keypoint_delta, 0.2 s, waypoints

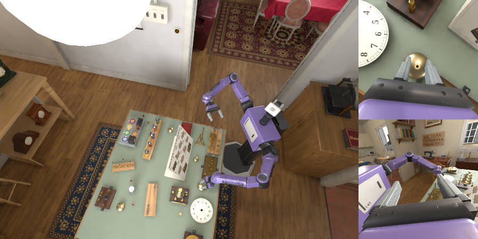R 358 1408 838, 35 7 -93, -93 -8 -36, 94. L 247 1750 346, -49 86 -12, -23 0 97, 38. Base. Camera 1795, 2 86 50, 100 -3 0

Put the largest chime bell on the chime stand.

R500500500 L500503500 B500500500
